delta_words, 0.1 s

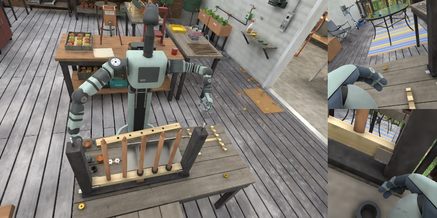R -309 1132 580, 46 89 4, 10 0 -100, 62, tips 13 2 105, 20 76 105, 5 77 105, -8 33 55. L 425 855 974, -37 87 -32, -65 0 76, 53, tips 13 -6 105, 20 -72 105, 5 -72 105, -8 -33 55. Base. Camera 1814, 10 68 73, 99 -15 0

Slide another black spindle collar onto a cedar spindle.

R down 1 tipaway 0 close 1t500502500i500499500m500499500r500500500 L right 0 open 1t500500500i500500500m500500500r500500499
